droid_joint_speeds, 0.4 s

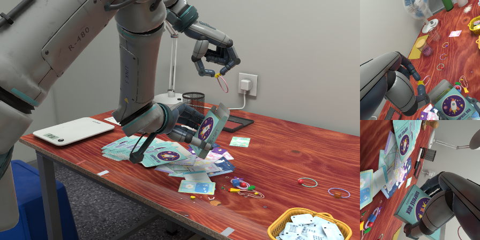R joints 136 -2 39 117 7 57 -122, 553 66 814, 83 -26 -49, 30 95 1, 72, tips 15 2 123, 21 88 122, 4 89 123, -13 88 119, -27 84 106. L joints 163 1 14 100 21 -28 -19, 590 57 959, 9 -4 -100, -89 45 -9, 0, tips 18 -34 104, 19 -59 104, 7 -32 73, -8 -30 66, -17 -31 59. Torso joints 638. Camera 101 -630 1139, 47 83 -32, 87 -49 -1

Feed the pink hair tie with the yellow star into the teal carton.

[0.00, -0.04, -0.04, 0.00, -0.13, 0.08, 0.00, 0.39, 0.000, 0.000, 0.000, 0.000, 0.000, 0.000, 0.000, 0.000, 0.000, 0.000, 0.000, 0.000, 0.000, 0.000, 0.000, 0.01, 0.01, 0.00, 0.02, 0.00, 0.01, 0.00, 1.00, 0.000, 0.000, 0.000, 0.000, 0.000, 0.000, 0.000, 0.000, 0.000, 0.000, 0.000, 0.000, 0.000, 0.000, 0.000, 0.000]
